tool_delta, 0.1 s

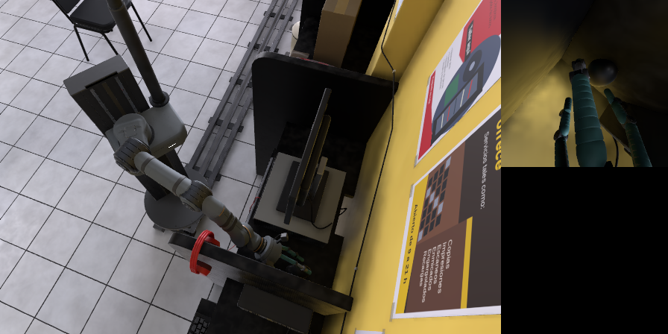R 155 1319 194, 78 51 -37, -46 86 23, 91. Base. Camera 1369, -3 89 45, 100 4 0

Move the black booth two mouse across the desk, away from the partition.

R501510506500500500500 B500500500
